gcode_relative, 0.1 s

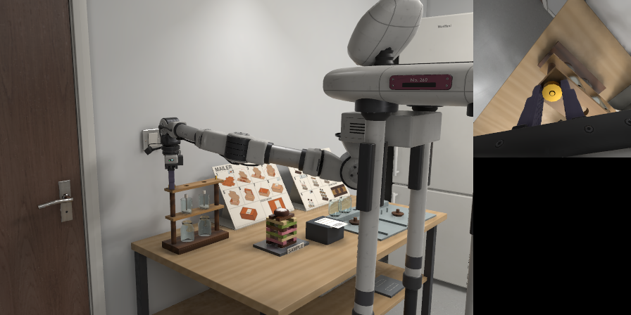R 906 188 1040, 1 0 -100, 81 -59 1, 27. Base. Camera -401 1156 1419, 69 -70 -17, -71 -70 -1

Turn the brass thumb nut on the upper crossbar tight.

G91 G1 X0.9 Y-0.5 Z0.0 A0.4 B0.3 C-9.4 S0.2
